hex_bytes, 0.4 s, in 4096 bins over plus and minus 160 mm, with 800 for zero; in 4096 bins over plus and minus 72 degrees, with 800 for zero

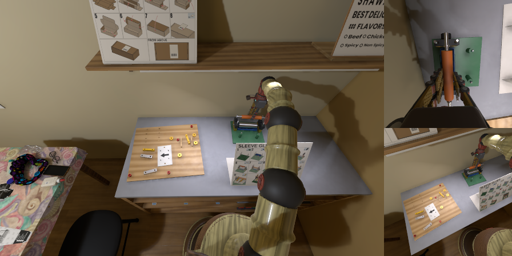R 441 775 710, 0 100 0, -8 0 -100, 27. Base. Camera 932, 0 79 61, 100 0 0

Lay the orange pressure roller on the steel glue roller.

8007F8930800800800FF7800800800
